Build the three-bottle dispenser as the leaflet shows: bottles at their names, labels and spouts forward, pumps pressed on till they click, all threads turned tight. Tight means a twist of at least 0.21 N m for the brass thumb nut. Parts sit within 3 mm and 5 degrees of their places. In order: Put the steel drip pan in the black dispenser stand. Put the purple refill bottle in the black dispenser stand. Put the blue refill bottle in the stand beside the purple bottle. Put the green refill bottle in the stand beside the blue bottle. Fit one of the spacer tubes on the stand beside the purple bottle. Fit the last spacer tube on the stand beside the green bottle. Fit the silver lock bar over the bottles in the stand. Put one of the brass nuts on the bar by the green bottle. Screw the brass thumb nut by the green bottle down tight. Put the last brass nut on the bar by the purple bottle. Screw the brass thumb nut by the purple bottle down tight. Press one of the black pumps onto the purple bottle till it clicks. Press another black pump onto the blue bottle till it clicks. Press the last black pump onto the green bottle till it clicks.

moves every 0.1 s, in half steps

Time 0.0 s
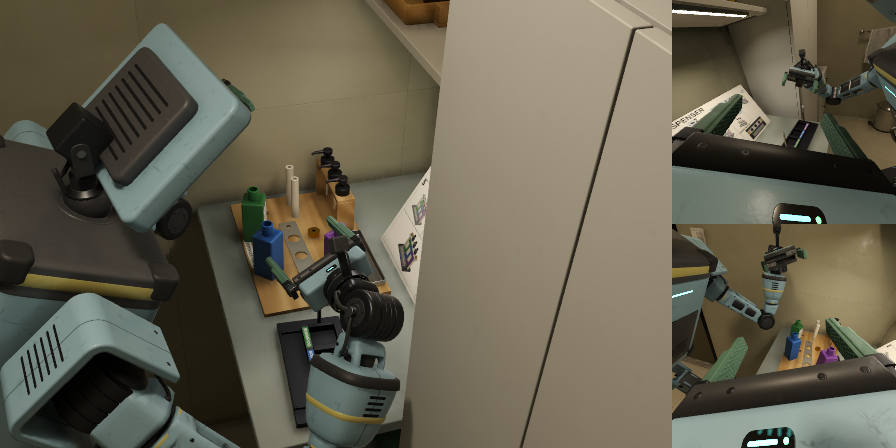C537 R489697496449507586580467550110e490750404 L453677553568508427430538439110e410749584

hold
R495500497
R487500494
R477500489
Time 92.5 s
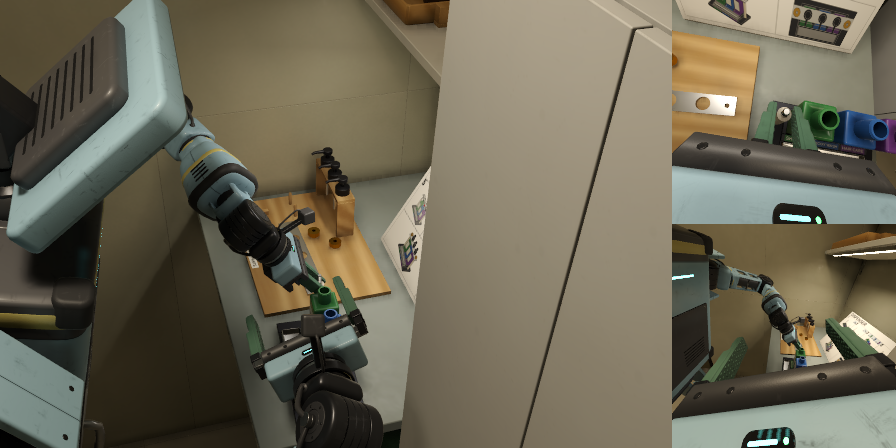C537 R491669429474507596590466527110e468717334 L498745521561578514521501402021e419683572

L496492499
L491484499500500500510
L479472501499504503500
L468460504499512504517
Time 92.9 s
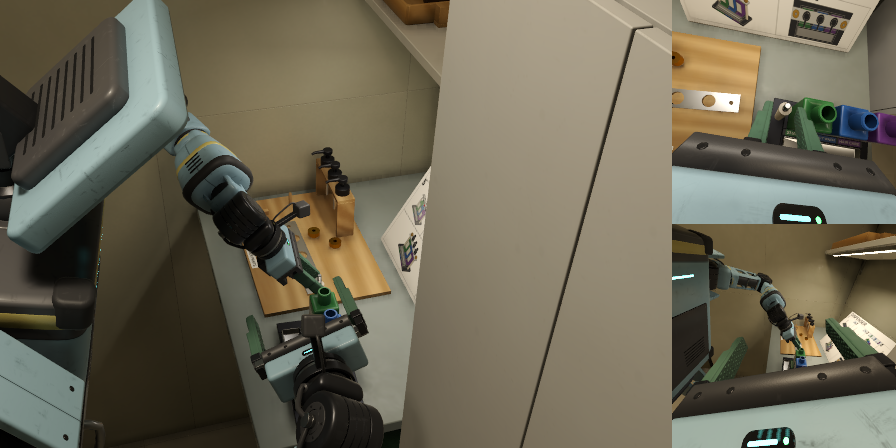C537 R491669429474507596590466527110e468717334 L494741521561578513519501402038e417681574

L453456516499524509500
L442460530499534517513
L447472545501542521500e408450520
L458484556502546520500
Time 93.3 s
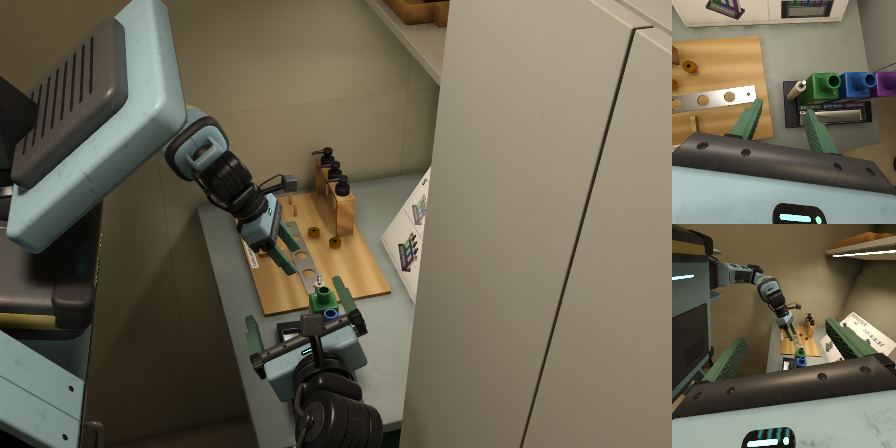C537 R491669429474507596590466527110e468718334 L483733529552586497492502400058e399672579

L466492562502546520504
L476500567505546522500
L484506573507548521500
L492516578509552522500
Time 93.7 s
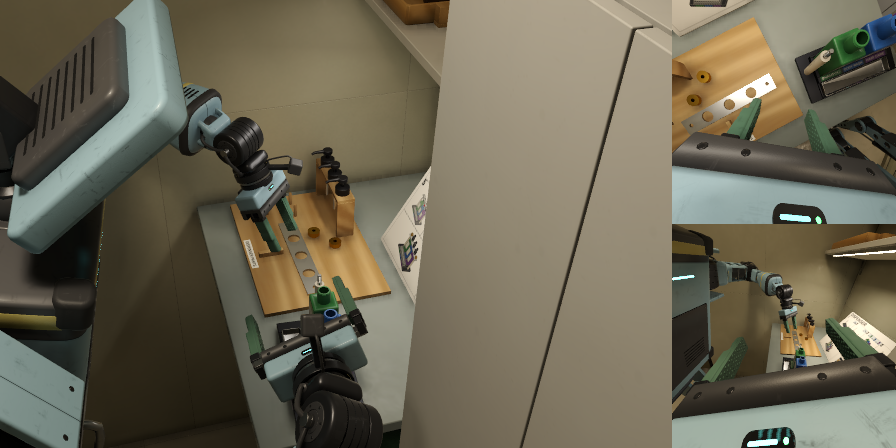C537 R491669429474507596590466527110e468718334 L478733545534593485457501410062e388669579

L499534587515560525500
L508554588519566525500
L517574583523568524500
L522582573523564520500
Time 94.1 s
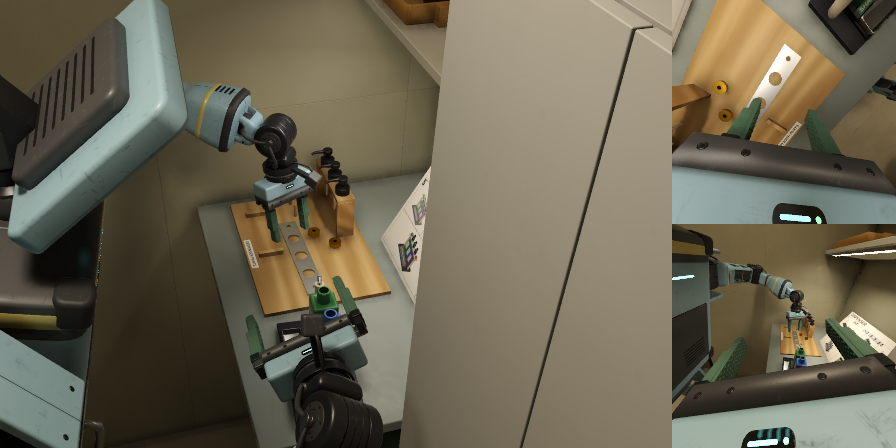C537 R491669429474507596590466527110e468718334 L480746563509599488420500441062e399671579

L523576564524556515500e573514486
L519562551520546510500
L516540535515532506500
L506528519509518503500
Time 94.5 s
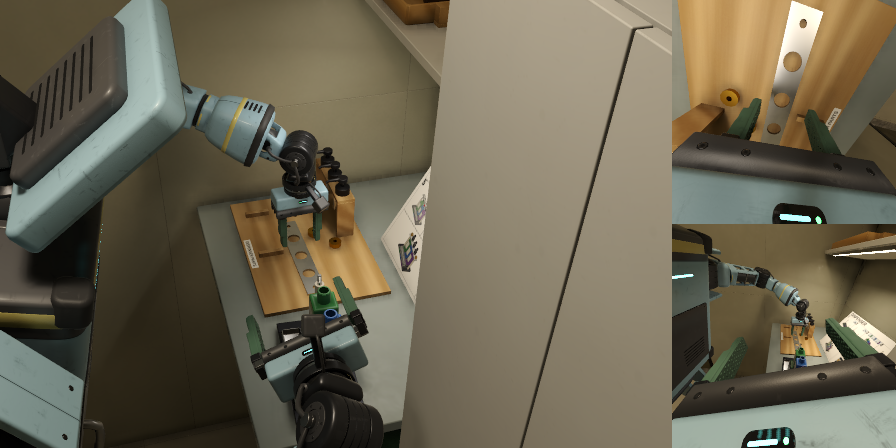C537 R491669429474507596590466527110e468717334 L484758573500600498406499467062e412674576

L503510509504508501500
hold
hold
hold
L499510498500500500492
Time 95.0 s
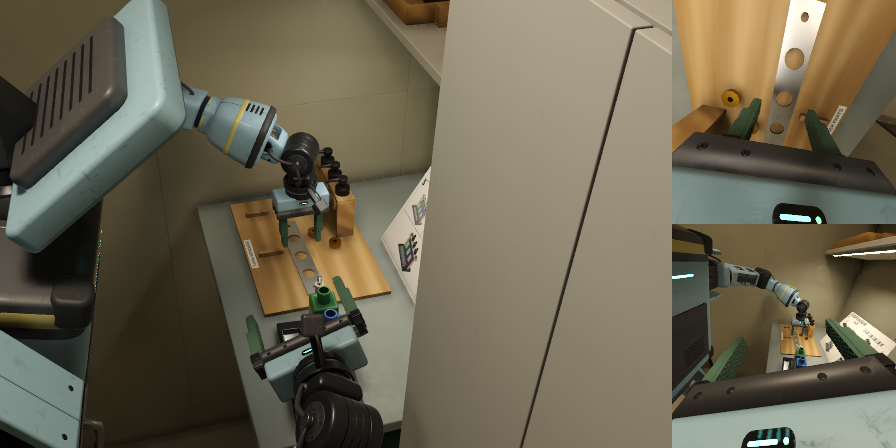C537 R491669429474507596590466527110e468717334 L484759574500600499405499469062e413675575

L499524498
L499536498
L500540500
L500532500
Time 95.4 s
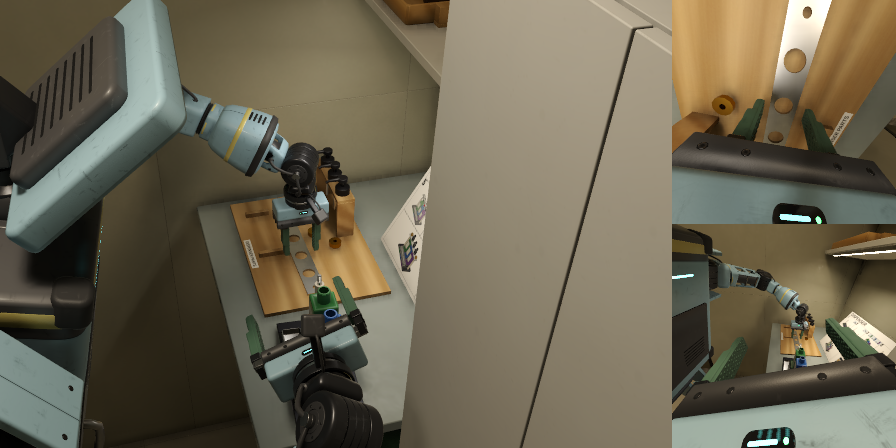C537 R491669429474507596590466527110e468717334 L484766573499600499405499469054e415677575

L499522498503500501500
L500512500
L500508500500500500500
hold
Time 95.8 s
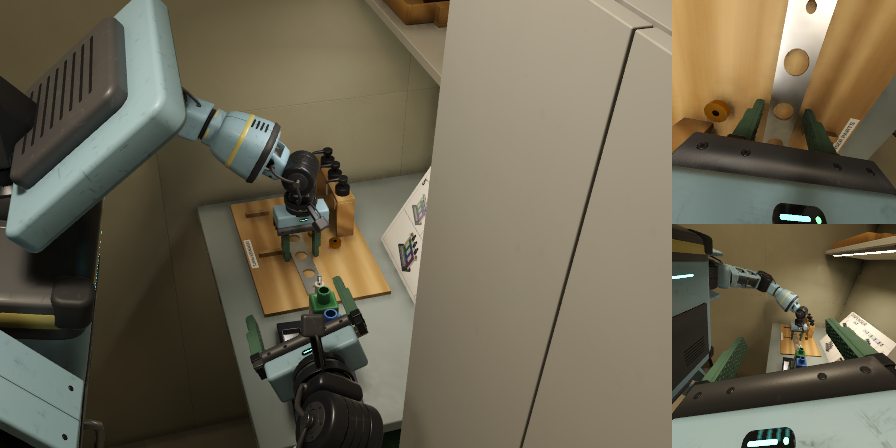C537 R491669429474507596590466527110e468717334 L484769573499600500405499469054e416679574

hold
L500502500500500500460
L500500500500500500460
L500500500500500500460
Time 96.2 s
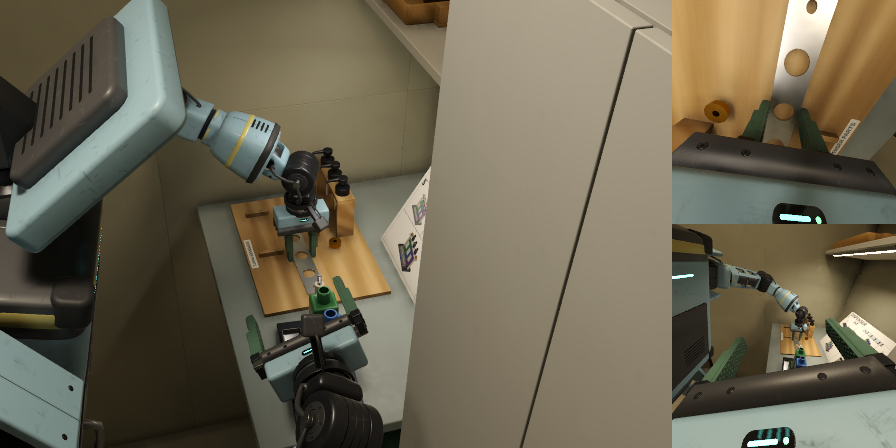C537 R491669429474507596590466527110e468717334 L484769573499600500405499469039e416679574

L500500500500500500490
L500500500500500500490
L500500500500500500490
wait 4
L500492500
L499480498
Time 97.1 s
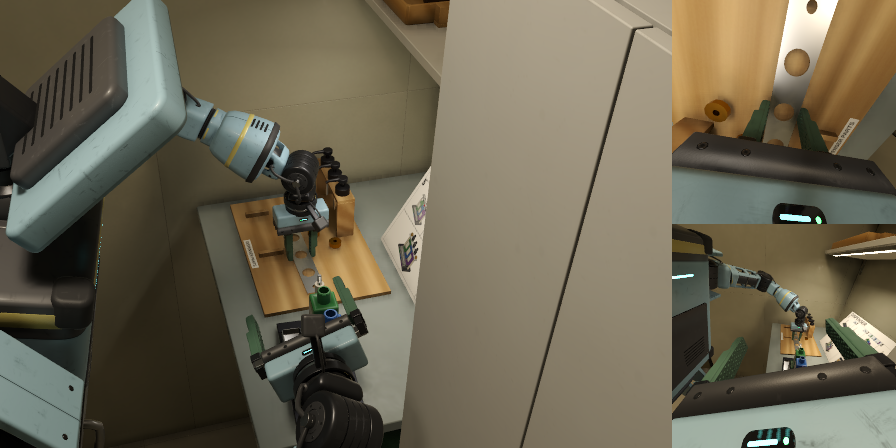C537 R491669429474507596590466527110e468717334 L484768573499600500405499469039e416679574

L502458493
L502438487500502500500
L505418477
L506404468500502500500
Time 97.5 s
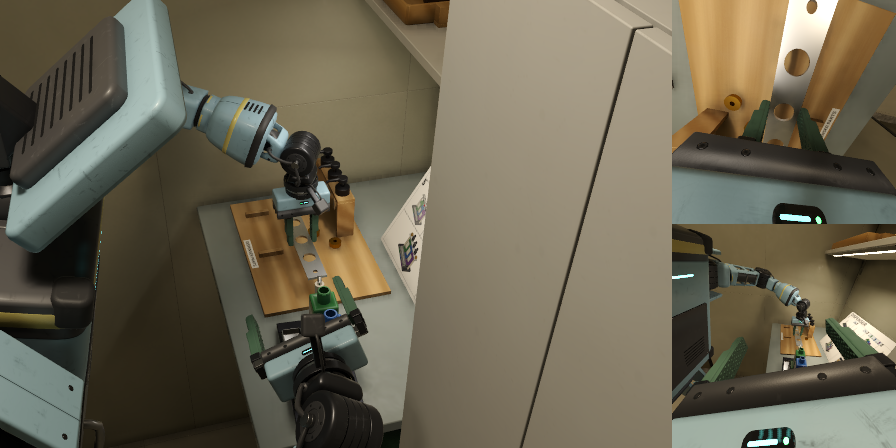C537 R491669429474507596590466527110e468717334 L485753569500600500405500470039e413674576

L508400461e495466504
L511406452498504501500e504468501
L513424439e516476497
L517446425501504502500
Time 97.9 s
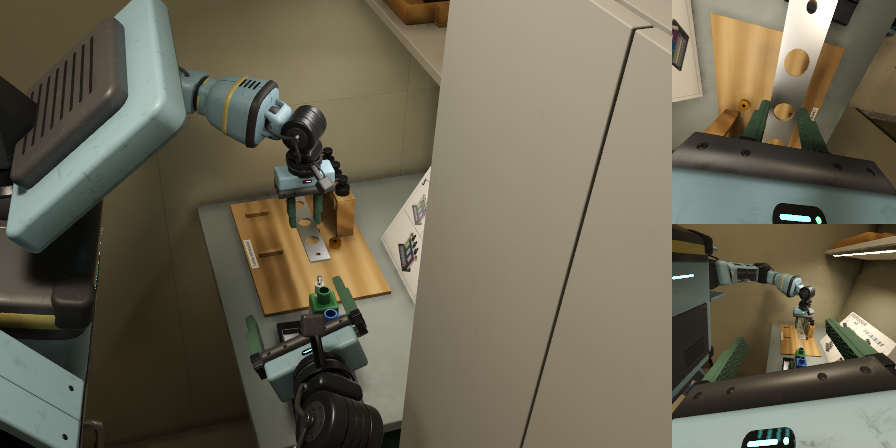C537 R491669429474507596590466527110e468717334 L487735557500600500404499472039e413668576

L520468409501504502500
L523484398500504500500
L523496391
L526500388500504500500
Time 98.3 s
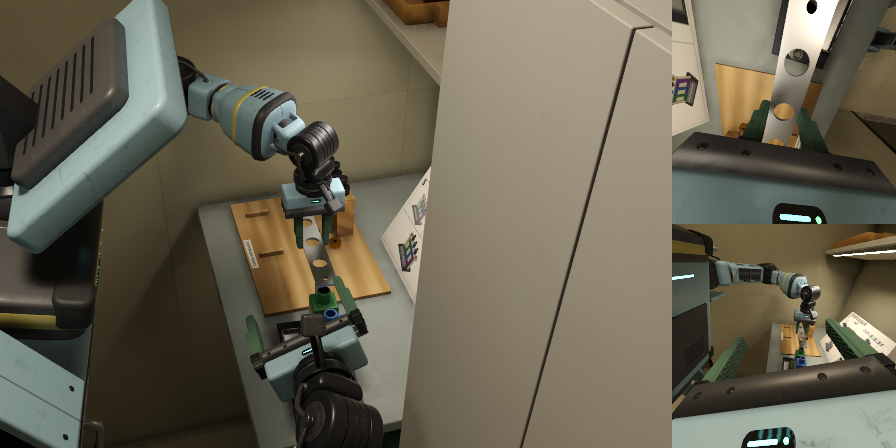C537 R491669429474507596590466527110e468717334 L492731534499600501403499475039e424667572

L526500388e570496464
L524500387497504499500e570494458
L524500389e570498451
L524502393500504500500e571502447
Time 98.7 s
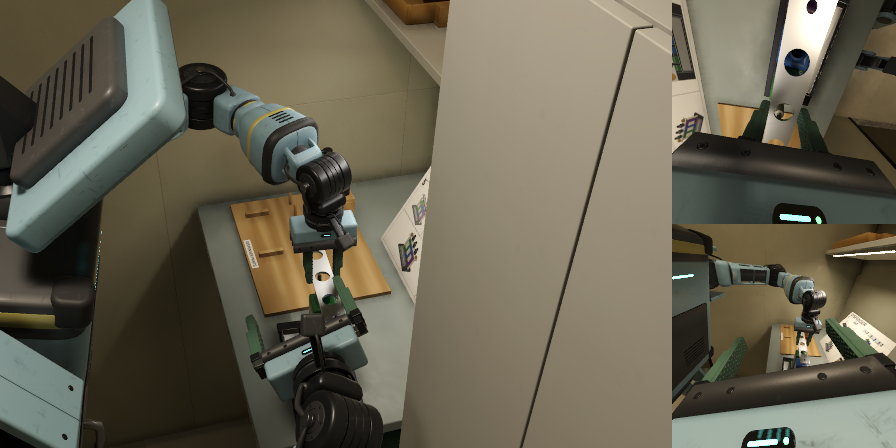C537 R491669429474507596590466527110e468717334 L498732510499600500403499477039e440666562

L522506406e561504450
L517508425e547506457
L511508450497502499500e528504470
L506510473
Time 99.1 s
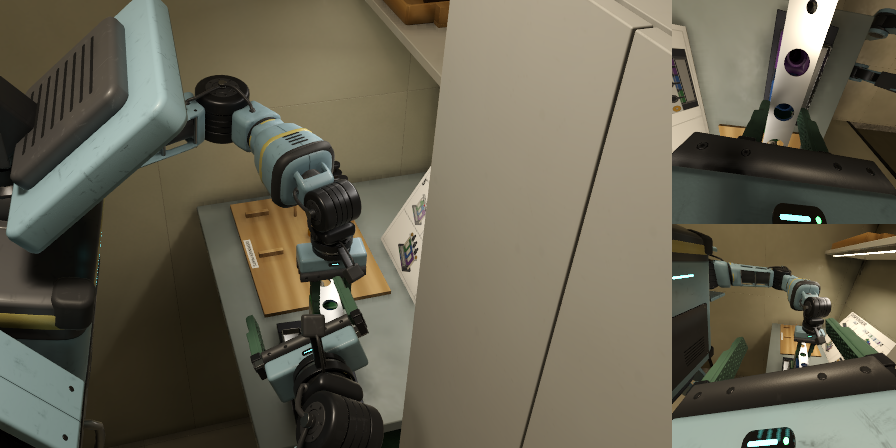C537 R491669429474507596590466527110e468717334 L501733495499600500402499479039e451667553

L503506489
hold
hold
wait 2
L500502500
